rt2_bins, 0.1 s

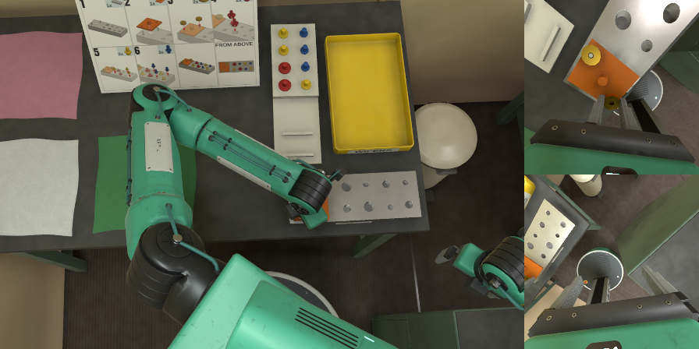R 398 -215 1094, 0 0 -100, 0 -100 0, 110. L 353 136 926, 0 0 -100, -44 -90 0, 27. Base. Camera 88 72 2221, 21 15 -97, 57 -82 0

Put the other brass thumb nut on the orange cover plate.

0 128 128 128 128 128 128 0 128 128 127 128 128 93 254 128 128 128
